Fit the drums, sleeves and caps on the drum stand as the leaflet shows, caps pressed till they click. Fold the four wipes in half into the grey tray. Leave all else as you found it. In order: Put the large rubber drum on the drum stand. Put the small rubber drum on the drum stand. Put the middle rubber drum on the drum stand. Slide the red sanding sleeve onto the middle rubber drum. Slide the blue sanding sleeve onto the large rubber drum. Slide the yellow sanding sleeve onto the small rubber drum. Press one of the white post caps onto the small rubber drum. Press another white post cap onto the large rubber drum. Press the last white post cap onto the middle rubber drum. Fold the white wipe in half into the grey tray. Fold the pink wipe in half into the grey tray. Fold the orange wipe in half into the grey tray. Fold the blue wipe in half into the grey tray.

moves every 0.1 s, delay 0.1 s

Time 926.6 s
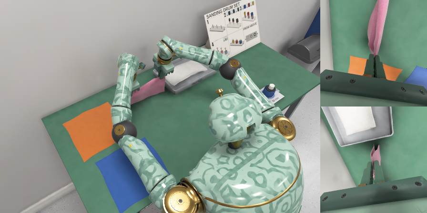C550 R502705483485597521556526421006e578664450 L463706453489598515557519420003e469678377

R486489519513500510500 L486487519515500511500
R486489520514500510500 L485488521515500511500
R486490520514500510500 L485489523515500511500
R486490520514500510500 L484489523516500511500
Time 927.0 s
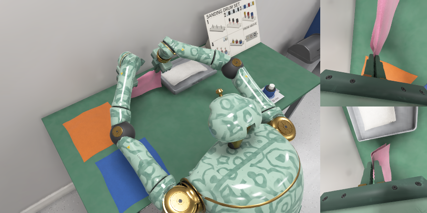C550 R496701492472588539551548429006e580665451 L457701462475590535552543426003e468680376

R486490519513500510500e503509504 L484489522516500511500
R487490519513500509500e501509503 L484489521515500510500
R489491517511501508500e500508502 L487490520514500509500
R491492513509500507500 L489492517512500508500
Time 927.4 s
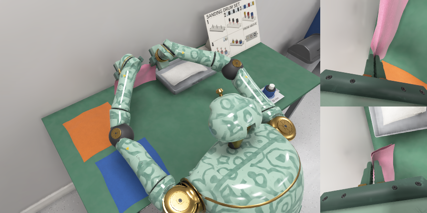C550 R490697500462575554543567439006e580669452 L450696471462576552544564438003e466682375

R493495509507500505500 L492494511508500506500
R496496506505500503500 L495495507505500504500
L498497503503500502500
hold
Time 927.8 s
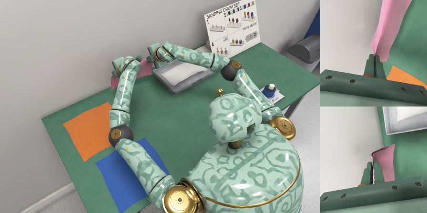C550 R487695504457567560539574445006e580670453 L447694476457568560539574445003e466682375

hold
hold
hold
hold
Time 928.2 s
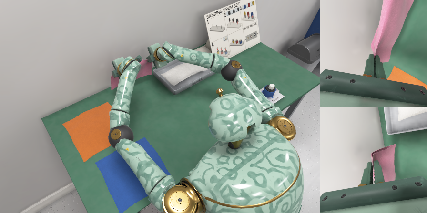C550 R487695504457567560539574445006e580670453 L447694476457567560539574445003e466683375

hold
hold
hold
hold
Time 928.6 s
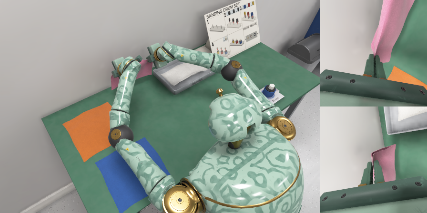C550 R487695504457567560539574445006e580670453 L447694476457567560539574445003e466683375

hold
hold
hold
hold
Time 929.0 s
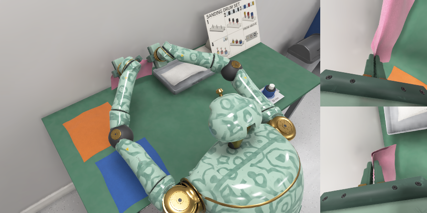C550 R487695504457567560539574445006e580670453 L447694476457567560539574445003e466683375

hold
hold
B500498500
B500490500
R501499500 B500478500
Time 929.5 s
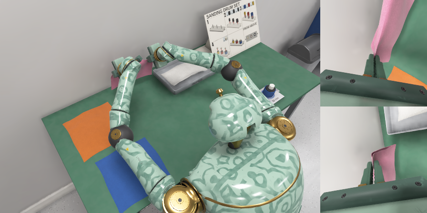C550 R487695504457567560539574445006e581670454 L447694476457567560539574445003e467683376

B500466500
B500456500
B501447500
B501440501
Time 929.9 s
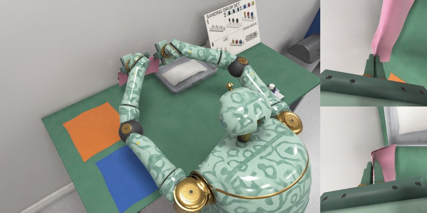C550 R500695513457567560539574445006e596670464 L460694485457567560539574445003e482683386

B501436501
B500433500
B500432500
B501434500
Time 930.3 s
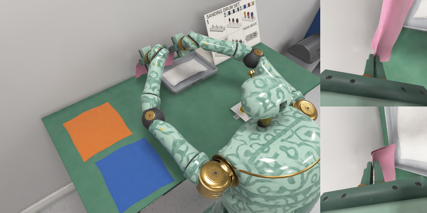C550 R522695529457567560539574445006e618670480 L482694501457567560539574445003e504683402

B501439500
B500445500
B500453500
B500463500
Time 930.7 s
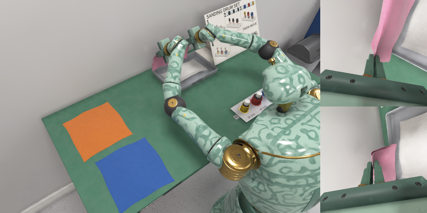C550 R542695543457567560539574445006e637670494 L502694515457567560539574445003e523683416

B500475500
B500487500
L499499498
L499499498501501500500
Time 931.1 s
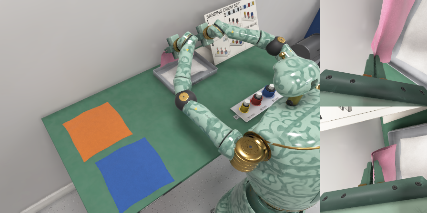C550 R550695549457567560539574445006e643670498 L510694521457567560539574445003e529683420

hold
L501499500
hold
hold
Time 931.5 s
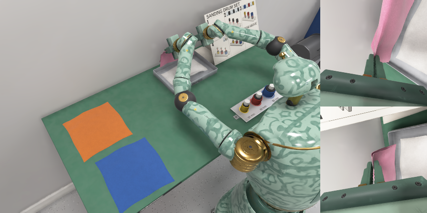C550 R550695549457567560539574445006e643670498 L510694521457567561538574445003e528683420

hold
hold
hold
hold
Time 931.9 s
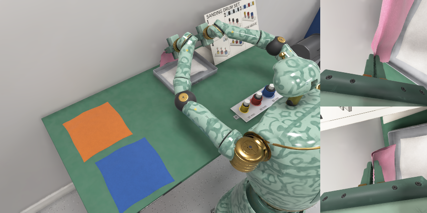C550 R550695549457567560539574445006e643670498 L510694521457567561538574445003e528683420

hold
hold
hold
R500503499 L500503499
R500508499 L500508499
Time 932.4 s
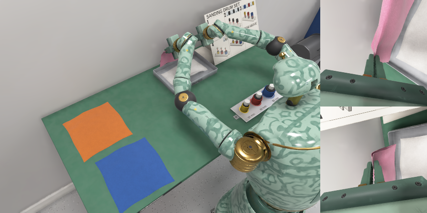C550 R550695549457567560539574445006e643670498 L510694521457567561538574445003e528683419

R499514499 L499514499499500499500
R499517499499500499500 L498517499
R500518497 L499518497499500499500
R502516495499500499500 L502516494
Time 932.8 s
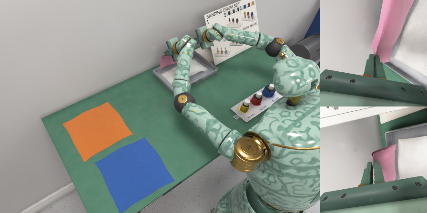C550 R549702548458568560540573445006e642673498 L509701520458568560539573445003e527687419

R505513492 L505513492499500499500
R507510490498500499500 L507511490498500499500
R507509489 L507509489498500499500
R507510490498500499500 L507509489
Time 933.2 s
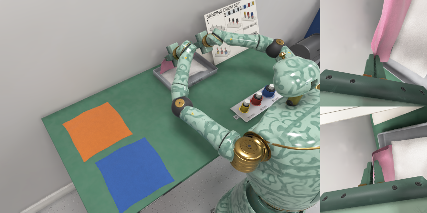C550 R551707546458569559540572444006e645675500 L511706518458569559540572443003e525690417

R507510490 L507510490499500499500
R508510490499500499500 L508510490498500499500
R508510490499500499500 L507510490498500499500
R507510490498500499500 L507510490498500499500
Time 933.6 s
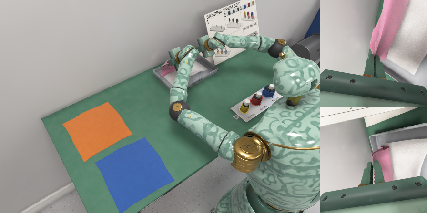C550 R554712541459571557541571442006e649676502 L514711513459571557541570442003e522694413

R507510490498500499500 L507511490
R507510490498500499500 L507511490498500499500
R507510490 L506510490
R507511491499500499500 L507510490499500499500
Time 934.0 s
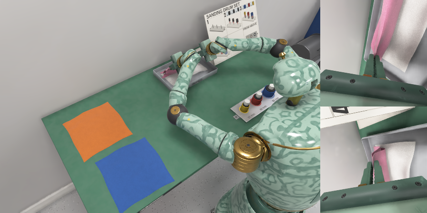C550 R557716537460573556542569440006e651677503 L517715509460573556542569440003e520697411

R507511491499500498500 L507510491499500499500
R506510490498500498500 L506510491498499498500
R506509490 L506510490
R507510490498500499500 L507511490498500499500
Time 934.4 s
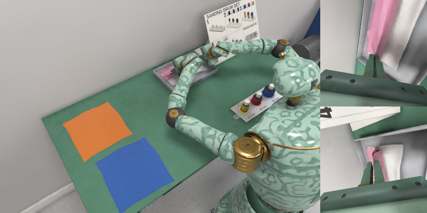C550 R559721533461575554543567439006e653678504 L519720505461575554543567439003e519699409

R508511490 L508511490
R507511491499500499500 L507510490498500499500
R506509491499500499500 L506509491
R505507492 L505508493
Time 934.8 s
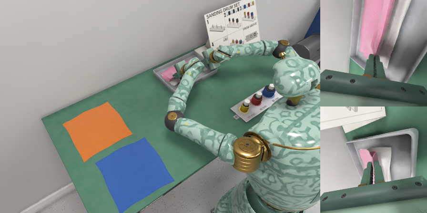C550 R562726529462576553544565438006e655680505 L522725501462576553544565438003e518702407

R505506494 L505506494
R504504495 L504504495
R502502497 L502502496
L500500498
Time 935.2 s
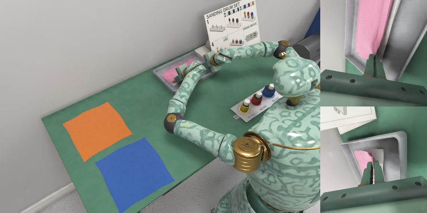C550 R564728527462576553544565438006e656681505 L524727499462576553544565438003e517703406

hold
hold
hold
hold
R502499498 L502499498
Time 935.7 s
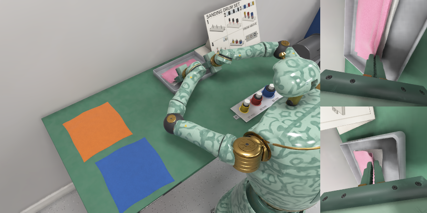C550 R564728527463576552544564438006e656681505 L524727499462576553544565438003e517703406

R503499496 L503499496
R503499495 L503500495
R503500496 L503500496
R502500497
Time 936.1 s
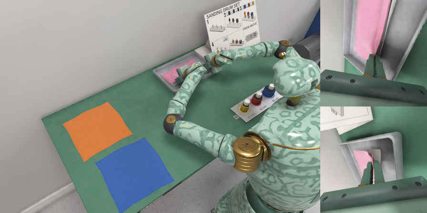C550 R565728526463576553544565438006e657680505 L525728497462576553544565438003e516703405

hold
hold
hold
R501499500500500500516 L501499499500500500519
hold
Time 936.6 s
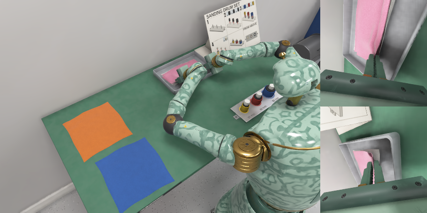C550 R565729525463576553544564438008e657680505 L525728497462576553544565438003e516703405

hold
hold
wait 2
R502496497 L502496497
R503493495 L503493495
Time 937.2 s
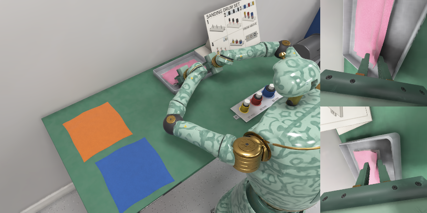C550 R565728525463576552544564438022e657680505 L525728497462576552544565438022e516703405

R505490493 L505489493
R506488492 L505488492
R505487493 L505487493e497489498
R504487494499500499503 L504488494499500499503
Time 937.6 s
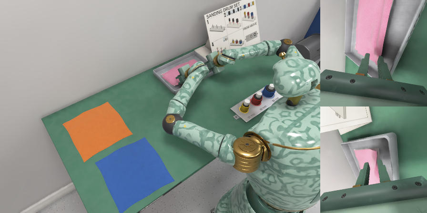C550 R567724523462576553544565438022e659677505 L527723495462576553544565438022e515700404

R503491495496500497500 L503490496496500497500
R502494497493500495504 L502494497493500495504
R501495499490500493500 L501495499489500493500
R501494499488500491504 L501494499487500491504
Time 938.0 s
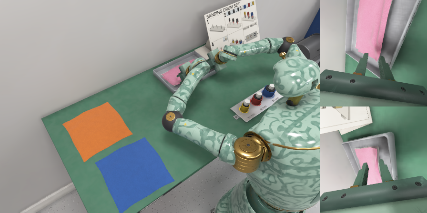C550 R568721521467582547547558433028e658674504 L528720493466582547547558434029e516695406

R500493499486500490500 L501493499486500490500
R500492499486500490505 L500493499486500490504
R500492499486500490500 L500492500486500490500
R500492499486500490504 L501492500486500491505
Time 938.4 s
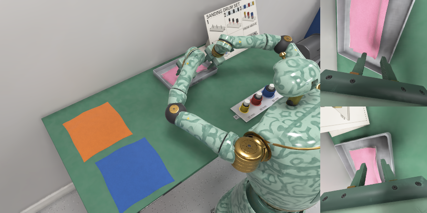C550 R568719521479593529554536424037e650670501 L528718493479593529554536424037e521688412

R500492500486500490500 L501492499486500491500
R500493500487500491500 L500492499487500491500
R500493499488500492500 L500492500489500491500
R500493499490500493504 L501493500490500493503
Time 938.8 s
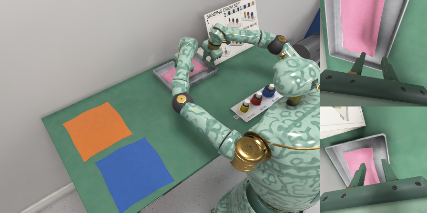C550 R568716521493599510557512419041e640668496 L528715493493599510557512419042e529681420

R501495499493500495500 L501494499493500496500
R501496499496500497500 L501496499496500497500
L500498499
hold
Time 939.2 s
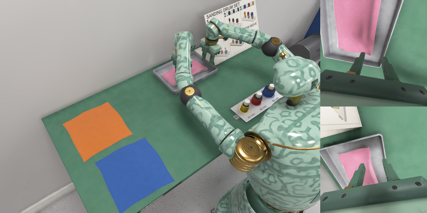C550 R568714521499600500558500418045e634667492 L528713493500600500558500418045e534678424

hold
hold
B500501500
B500506500
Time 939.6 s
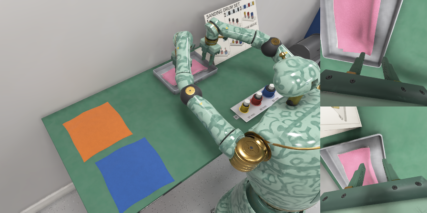C550 R568714521500600500558500418045e634667492 L528713493500600500558500418045e534678423

B500514500
B500522500
B500529500
B500536500
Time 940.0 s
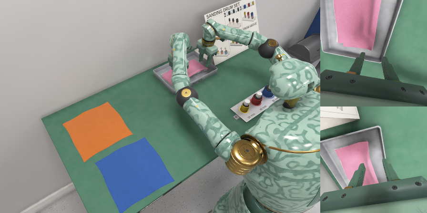C550 R561714516499600500558500418045e627667487 L521713488500600500558500418045e527678418

B500543499
B500549499
B500555500
B500560500
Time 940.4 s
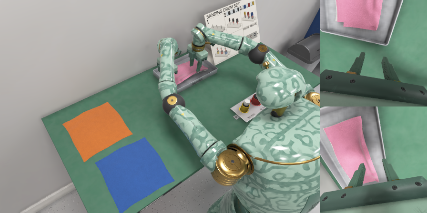C550 R545714505499600500558500418045e611667475 L505713477500600500558500418045e511678407

B500564500
B500567500
B500570500
B500573500
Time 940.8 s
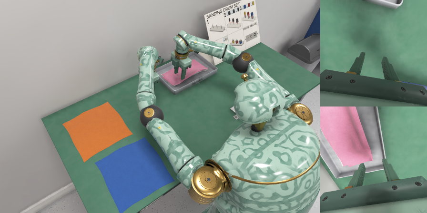C550 R522714488500600500558500418045e588667459 L482713460500600500558500418045e488678391

B499574500
B499574500
B500574500
B500573499
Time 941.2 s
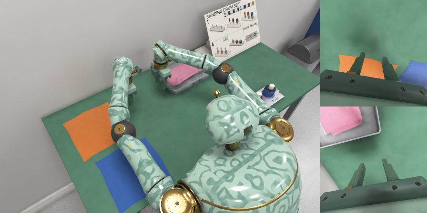C550 R497714470500600500558501418045e563667441 L457713442500600501558500418045e462678372

B500571499
B500568500
B500565500
B500561500
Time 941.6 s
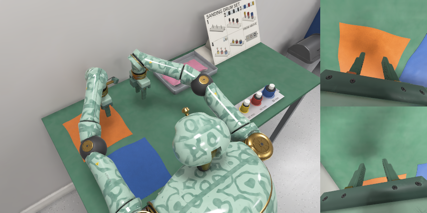C550 R473714453500600500557500418045e539667424 L433713425500600501557500418045e439678356

B500555500
B500549500
B500544500
B500538500
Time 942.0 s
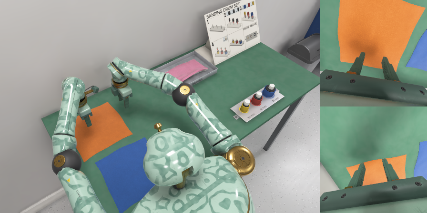C550 R455714441500600500557500418045e522667412 L415713413500600501557500418045e421678344

B500530500
B500523500
B500515500
B500507500
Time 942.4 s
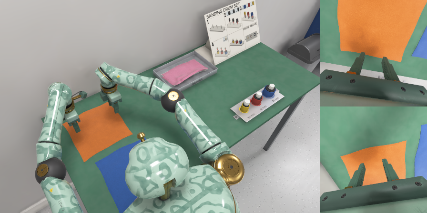C550 R447714435500600500557500418045e513667406 L407713407500600501557500418045e413678338

hold
hold
hold
hold
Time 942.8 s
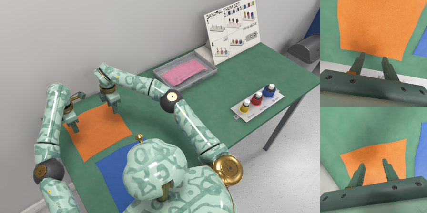C550 R447714435500600500557500418045e513667405 L407713407500600501557500418045e412678337

hold
hold
R500504500 L500504499
R500510500 L500510499
R500519501 L500519499500499500500
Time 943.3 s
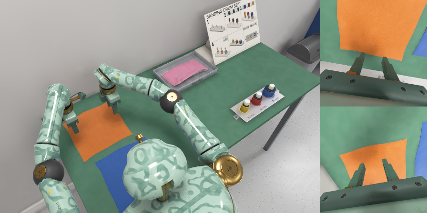C550 R447716435500600500557500418045e513668406 L406715407500600500557500418045e412679337

R500525502500499500500 L501525500
R500529502 L500529499
R500528501 L500528499
R500524500 L500524499
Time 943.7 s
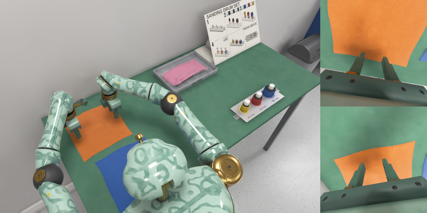C550 R447728436500600500558500419045e514675408 L406727407500600500558500419045e409687336

R500519500 L501519500
R500513500 L500513499
R500508499 L500508499
R501505499 L500505499
